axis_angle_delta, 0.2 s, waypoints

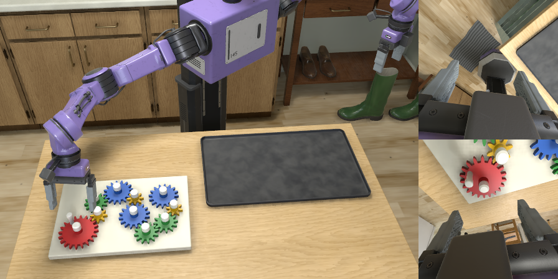R 312 -802 1008, 23 -23 -94, 70 71 0, 93. L 556 211 1125, 0 0 -100, 0 -100 0, 94. Base. Camera 1094 -1007 1912, -55 48 -68, 66 75 -1

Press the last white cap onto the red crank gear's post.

right position: -1.5 3.2 4.4; rotation: -0.03 1.00 0.08 0.4; gripper: 9.4
left position: 0.1 0.1 0.0
base: 0.0 0.0 0.0
